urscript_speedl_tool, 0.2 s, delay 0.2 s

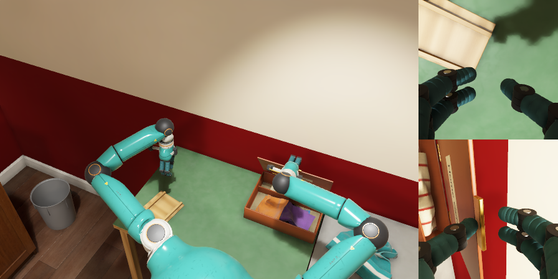R 333 1046 1014, 37 49 79, 20 -87 45, 21, tips 0 -19 146, 12 18 146, -12 18 146. L -166 1161 1111, 1 100 1, 27 -1 96, 25, tips 0 21 145, 12 -20 146, -12 -21 146. Base. Camera 1336, 0 66 75, 100 0 0

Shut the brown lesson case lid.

speedl(in_tool([0.001, -0.083, -0.025, 0.05, 0.00, -0.01]), a=5) # right
rq_move(214) # right
set_thumb([0.000, 0.000, 0.000]) # right
set_index([0.000, 0.000, 0.000]) # right
set_middle([0.000, 0.000, 0.000]) # right
speedl(in_tool([0.000, 0.000, 0.000, 0.00, 0.00, 0.00]), a=5) # left
rq_move(205) # left
set_thumb([0.000, 0.000, 0.000]) # left
set_index([0.000, 0.000, 0.000]) # left
set_middle([0.000, 0.000, 0.000]) # left
set_base([0.000, 0.000, 0.00])
